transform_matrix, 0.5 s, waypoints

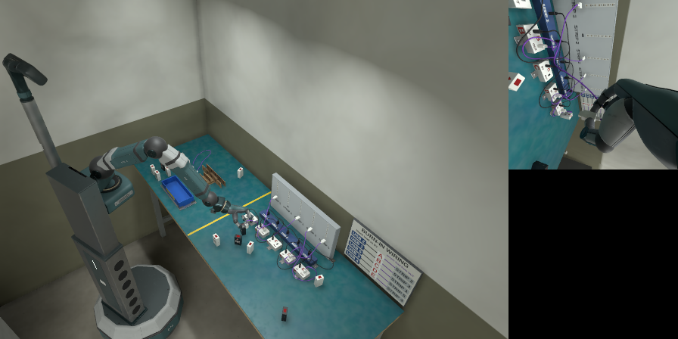R 318 -671 252, -26 -72 -64, 91 -40 8, 4, tips 19 32 107, 19 58 109, 6 46 62. Base. Camera -657 -1323 1617, 64 41 -65, 55 -84 1
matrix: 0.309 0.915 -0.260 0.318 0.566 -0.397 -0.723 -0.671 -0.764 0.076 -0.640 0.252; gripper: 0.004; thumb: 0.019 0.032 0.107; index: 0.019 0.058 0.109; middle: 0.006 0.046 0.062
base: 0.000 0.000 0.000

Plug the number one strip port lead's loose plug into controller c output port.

matrix: 0.286 0.930 -0.231 0.339 0.578 -0.360 -0.732 -0.651 -0.764 0.076 -0.641 0.251; gripper: 0.000; thumb: 0.019 0.045 0.099; index: 0.021 0.042 0.098
